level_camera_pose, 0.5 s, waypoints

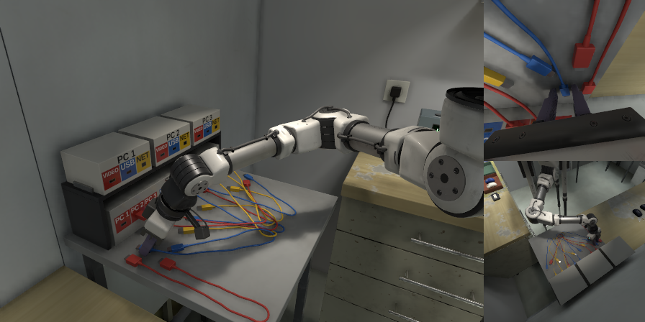R -197 485 575, -48 87 11, -22 0 -98, 28. Base. Camera 502, 1 43 90, 100 -3 0
R451621394452587511478500402028 B500500500

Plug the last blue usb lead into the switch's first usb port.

R451620394452587511478501402000 B499500500
